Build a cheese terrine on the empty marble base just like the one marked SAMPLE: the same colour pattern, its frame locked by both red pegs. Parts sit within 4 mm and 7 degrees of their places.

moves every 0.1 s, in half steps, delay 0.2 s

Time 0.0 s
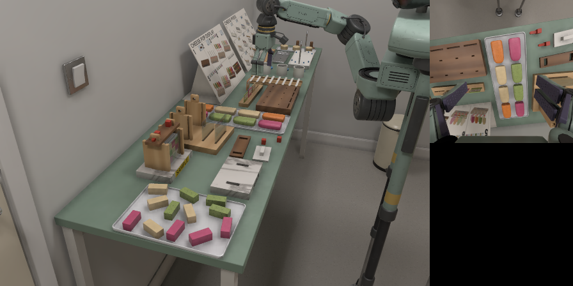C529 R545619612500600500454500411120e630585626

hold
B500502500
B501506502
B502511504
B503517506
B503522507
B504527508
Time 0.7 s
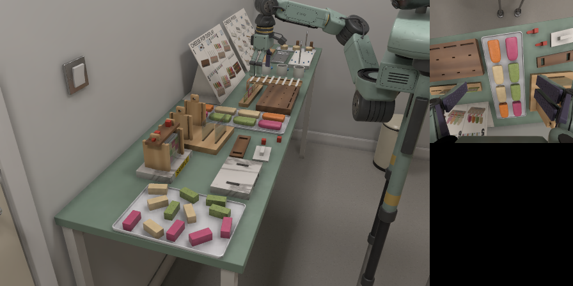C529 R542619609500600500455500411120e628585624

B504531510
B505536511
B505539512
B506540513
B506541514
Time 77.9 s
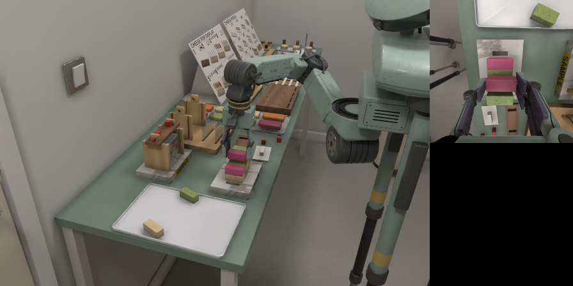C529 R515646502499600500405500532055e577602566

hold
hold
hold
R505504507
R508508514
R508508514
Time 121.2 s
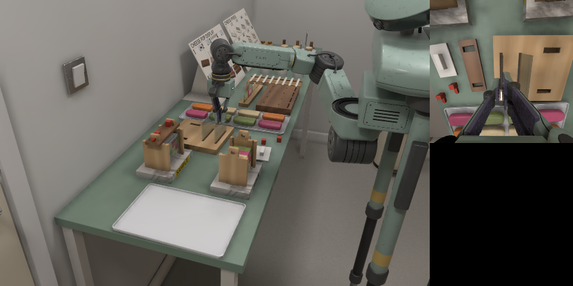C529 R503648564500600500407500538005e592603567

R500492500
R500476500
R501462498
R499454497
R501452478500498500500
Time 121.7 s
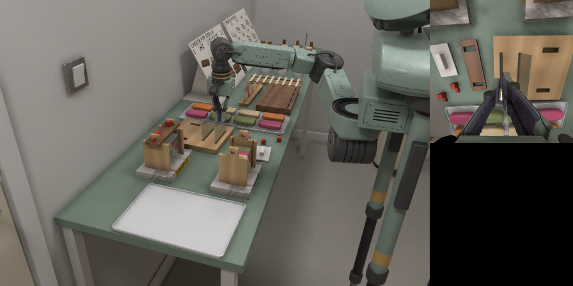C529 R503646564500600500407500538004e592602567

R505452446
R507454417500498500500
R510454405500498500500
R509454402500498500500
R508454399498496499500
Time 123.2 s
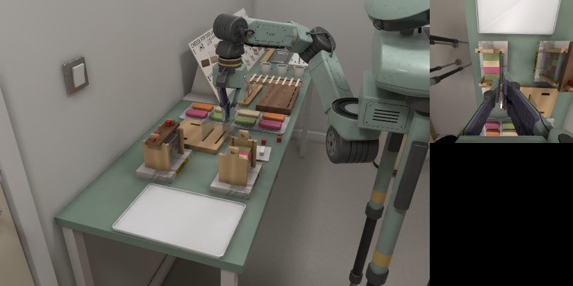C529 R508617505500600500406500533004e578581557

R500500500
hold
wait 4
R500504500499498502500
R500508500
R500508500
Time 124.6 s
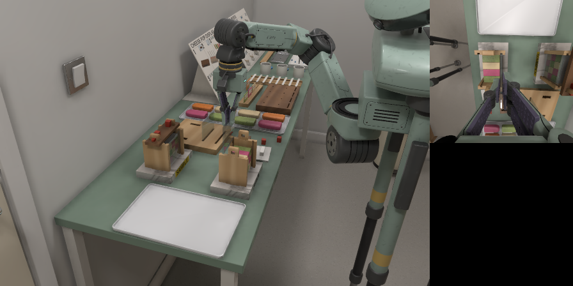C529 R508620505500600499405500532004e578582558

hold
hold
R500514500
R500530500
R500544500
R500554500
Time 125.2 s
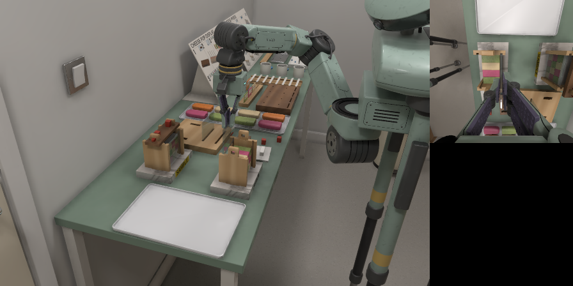C529 R508624505500600500405500532004e578584559

R500556500
R502554501
R500550500
R500542500
R500530500
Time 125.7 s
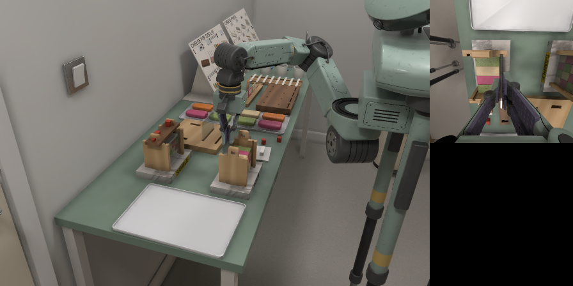C529 R508637506500600500405500532004e578589561

R500518500
hold
hold
R500500500
hold
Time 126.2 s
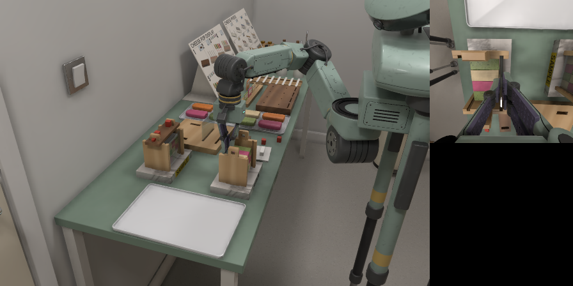C529 R508643505499600499405500532004e578592563

R500500500500500500520
hold
hold
hold
hold
hold
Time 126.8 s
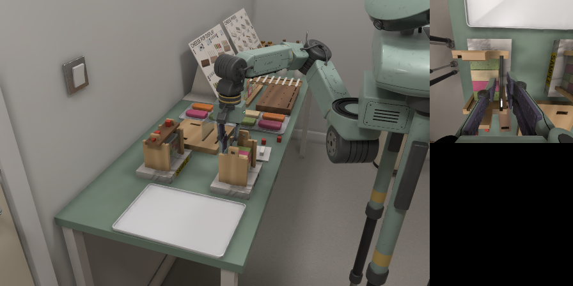C529 R508643505499600499405500532026e578592563

R500498500
R499480502
R498460508
R491458536
R483466568501502498500
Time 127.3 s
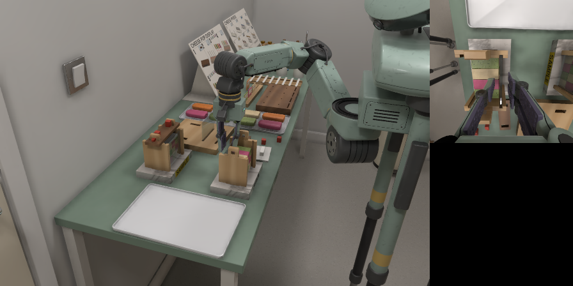C529 R508640506499600499405500532026e578592562

R477486586
R474500591500502500500
R474506596
R474508596502504501500
R474510596
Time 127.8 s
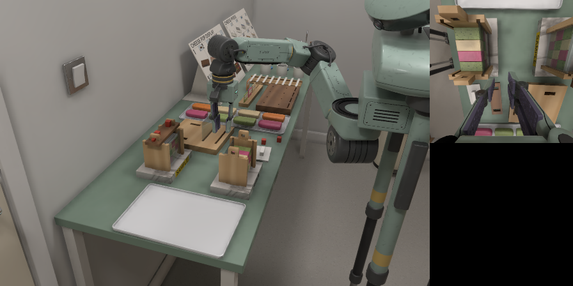C529 R502635528500600499406500533026e583595564

R473510593502502501500e501508503
R474510596502502501500
R475510594
R475512589502502501500
R475516587
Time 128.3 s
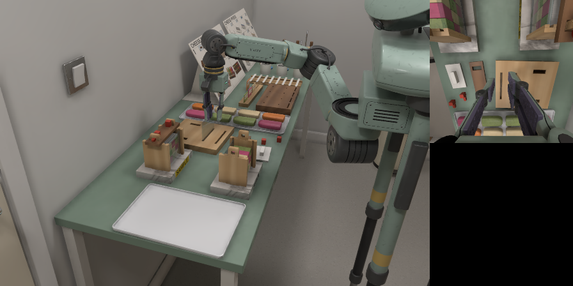C529 R496637551500600499407500536026e583598565

R482516565502502501500
R488514542
R494508519
R496504507
hold
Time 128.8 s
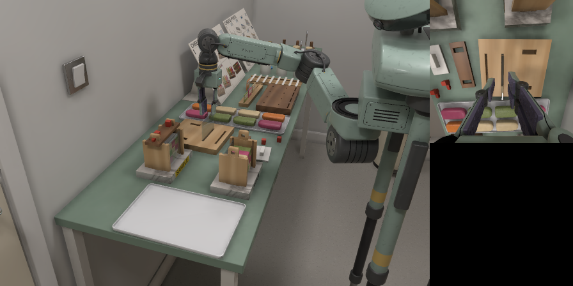C529 R492641568500600499407500537026e579601566

hold
hold
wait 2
R500512500
R500526500
R500532500
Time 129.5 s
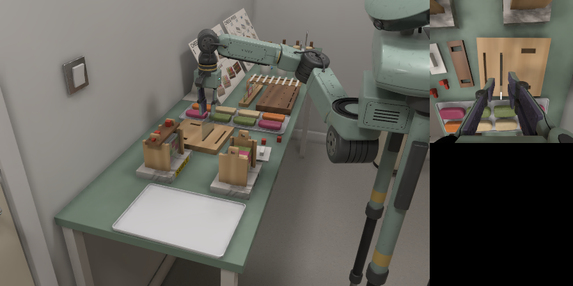C529 R491641569499600500407500537026e580602566

R500530500500502500500
R500516500
hold
R500500500
hold
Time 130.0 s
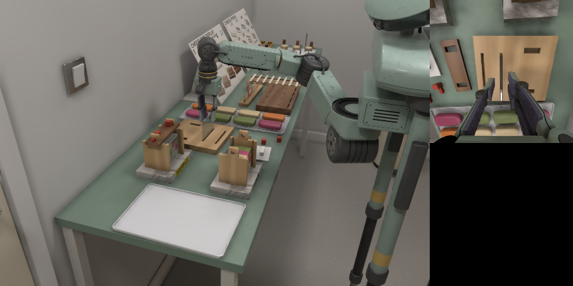C529 R491648569500600500407500538026e580604567

R500500500500500500474
hold
hold
hold
hold
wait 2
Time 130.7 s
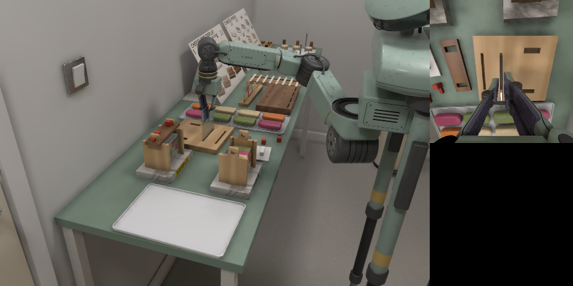C529 R491648569500600500407500538006e580604567

hold
R500498500
R500486500
R500470500
R501456498
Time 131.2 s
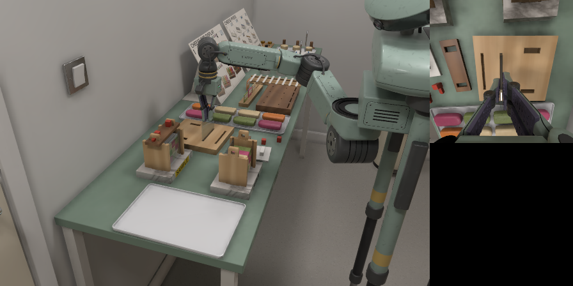C529 R491647569500600500407500538004e580604567

R502450492
R514446471
R525444447501498498500
R534442432
R536444424500498500500
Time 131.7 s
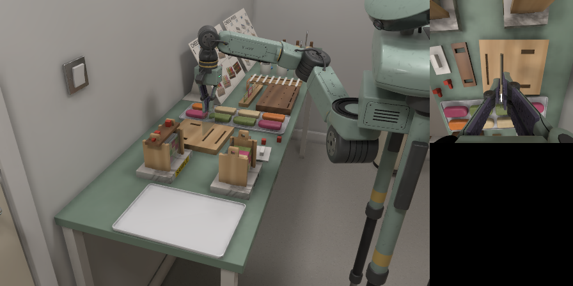C529 R493635564499600500407500538004e581597565

R538444420
R538444420498498499500
R538448420
R539450418498498499500
R539450418498498499500
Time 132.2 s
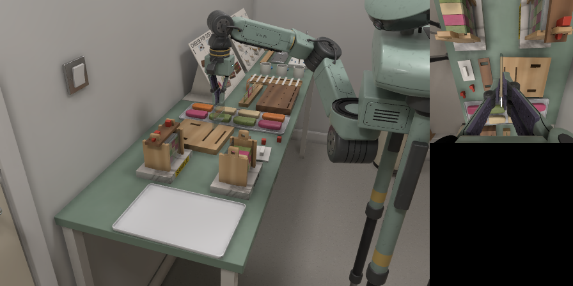C529 R503619544499600501407499536004e587588562

R540452417e501476487
R538454416499498497500e491482491
R538458416498496499500e487484490
R541472415e489486491
R542494411498498499500e487494495
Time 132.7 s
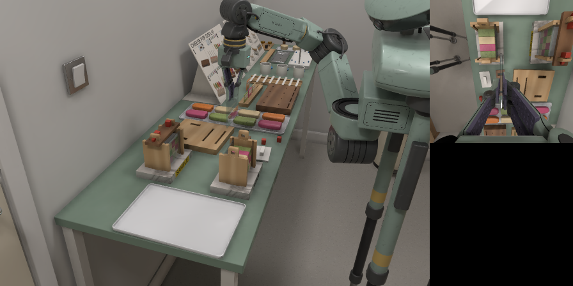C529 R512608523499600501406499534004e588582559

R535534425e485512506
R524564445e484530516
R516564463
R510544478
R507522488498498499500
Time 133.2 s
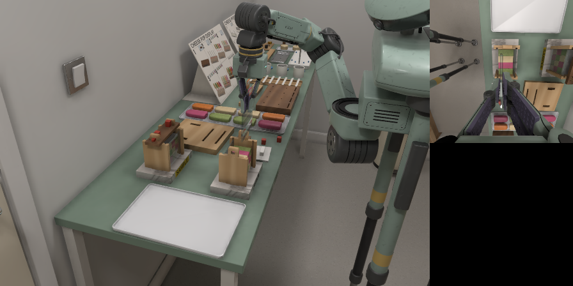C529 R522611503499600501406499533004e585583559

R502506497
hold
hold
hold
R500500500
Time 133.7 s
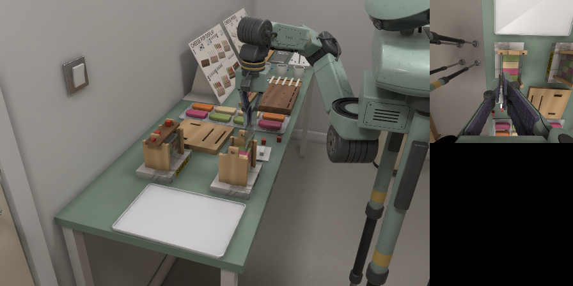C529 R523617500500600500405500532004e584585560

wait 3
R500504500499500502500
R500508500
R500508500
R500506500
R500508500
R500512500
hold
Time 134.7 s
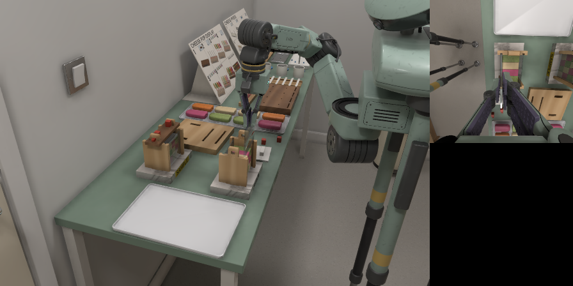C529 R523619500499600500405499532004e585586561

hold
hold
R500514500
R500530500
R500544500
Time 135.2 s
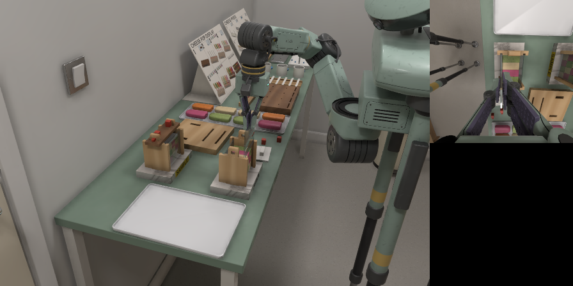C529 R523621500499600500405499532004e585587561

R500554500
R500558500
R500556500
R500550500
R502540501
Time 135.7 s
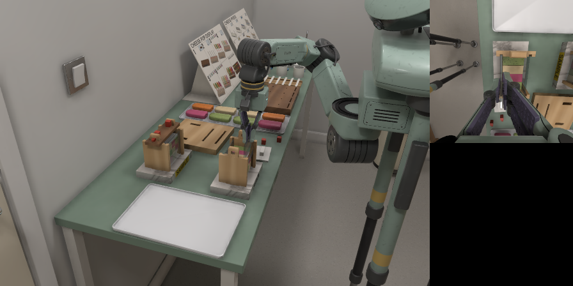C529 R523634500500600500405500532004e585594564

R500528500
R500518500
R500510500
hold
hold
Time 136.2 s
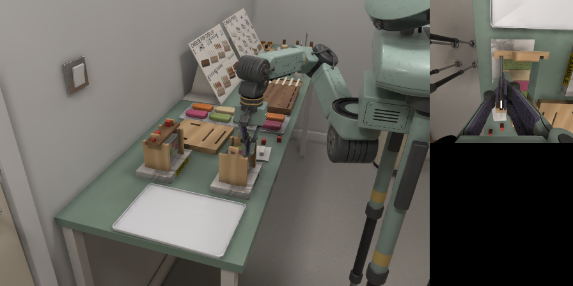C529 R523643500499600500405499532004e585597565

R500500500500500500524
hold
hold
hold
hold
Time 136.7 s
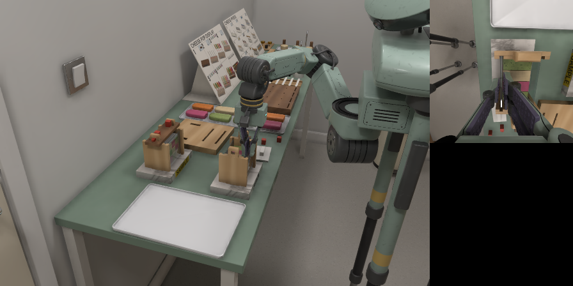C529 R523643500499600500405499532014e585597565

hold
R500496500
R500478500
R503454504
R508432518
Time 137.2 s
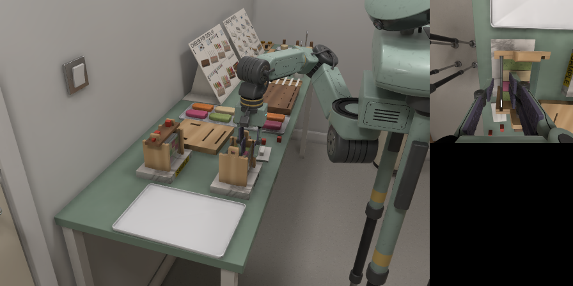C529 R523643500499600500405499532030e585597565

R515422536500498500500
R523438561500496500500e553500500
R530464581501496498500e583498496
R534492590501494498500e600496489
R534514590501494498500e599502487
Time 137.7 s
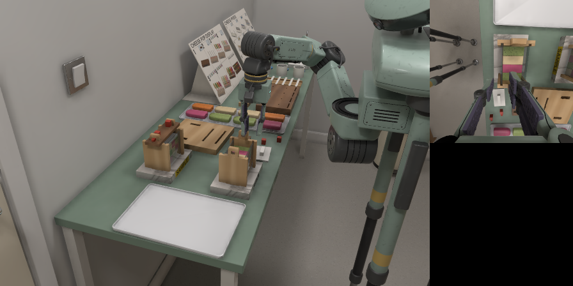C529 R526627508499600500405499531030e592594564

R530544581501496498500e591508484
R525568566501496498500e569526491
R520584555e559528492
R517590544502498501500e551524490
R517590539502498501500e541530493
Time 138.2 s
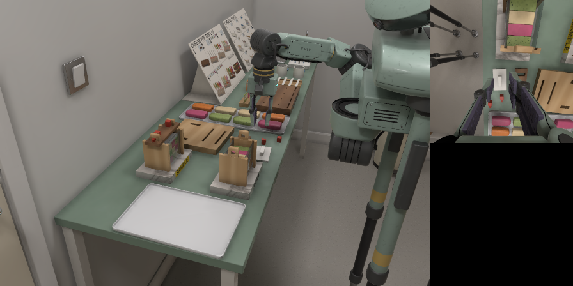C529 R535634530500600499404500526030e616597562

R515586536e532544500
R509566528502498501500e522538501
R508546518
R504522509
hold
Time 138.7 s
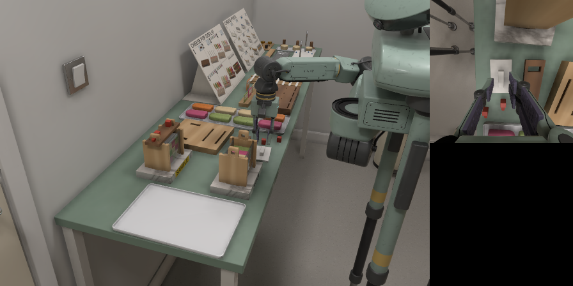C529 R539657541500600500403500524030e627608560

hold
hold
hold
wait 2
R500512500
R500524500
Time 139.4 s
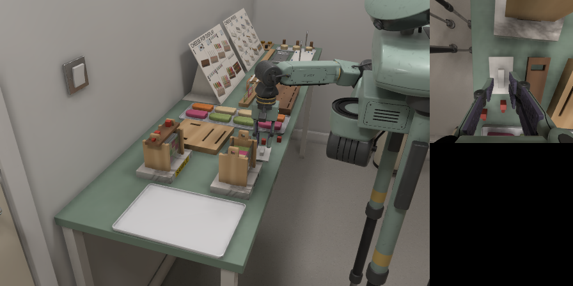C529 R539659541500600500403500524030e627608560

R501528498
R501526498
R500518500
hold
hold
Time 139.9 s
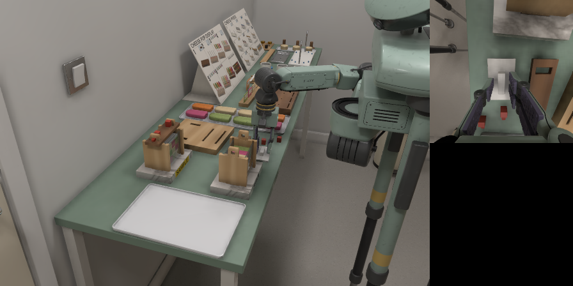C529 R539665541500600500403500524030e627611561

hold
R500498500500500500478
hold
R500500500
hold
hold
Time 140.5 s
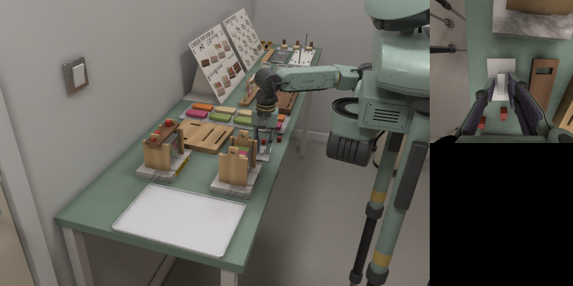C529 R539665541500600500403500524018e627611561

hold
hold
hold
R500494500
R500480500
R497456494
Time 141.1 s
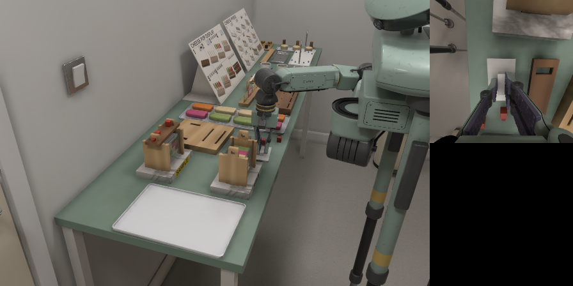C529 R539665541500600500403500524013e627611561

R489430483
R483410472
R481404469498502499500
R479404468
R479400468498502499500
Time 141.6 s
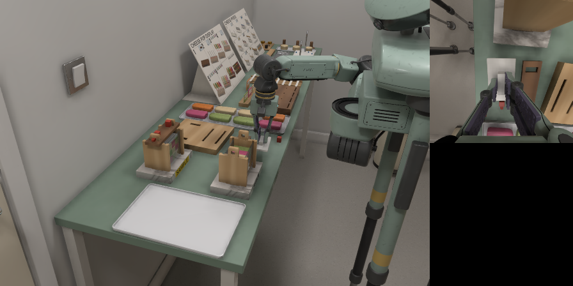C529 R537648537499600501403499525013e622600561

R478406462500502500500
R472412452500504500500e443452496
R464436441e420476508
R454470426498504499500e404490513
R448500416498506499500e406482505
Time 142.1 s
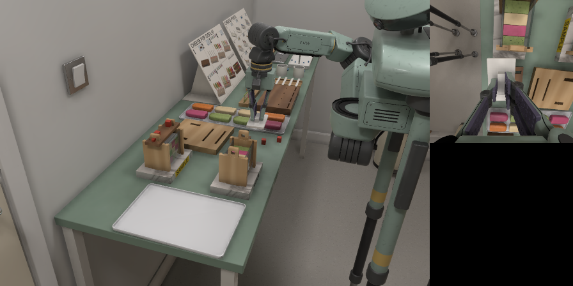C529 R530623526499600501404499527013e608588560

R446520413500506500500
R455526425500506500500e427480491
R468524446e437506502
R481514469e455518507
R491506488e480514507
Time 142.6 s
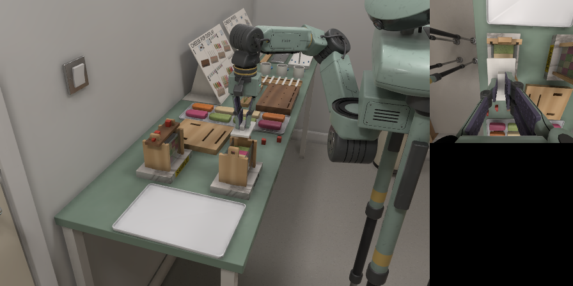C529 R518625505501600501405501532013e585584559

hold
hold
hold
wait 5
R501510498500502500500
R501524498500504500500
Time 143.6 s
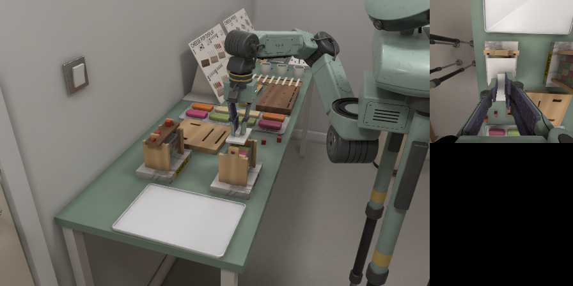C529 R516626503500600500405500532013e583585560

R500536500
R502544501
R500544500
R500534500
R500520500
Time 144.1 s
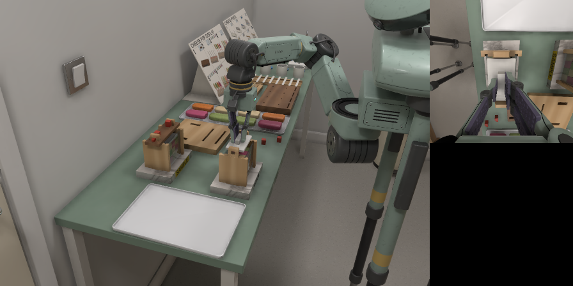C529 R516635503500600500406500533013e583589562

hold
hold
hold
R500508500
R500514500
